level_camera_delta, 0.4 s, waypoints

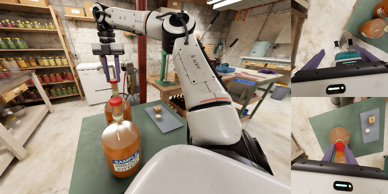R -163 154 480, 0 100 0, 100 0 1, 40. L -225 74 -18, 0 100 0, 51 0 86, 128. Base. Head -59 28. Camera 496, 0 47 88, 100 0 0

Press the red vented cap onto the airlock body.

R500500500500500500515 L500500500 B500500500
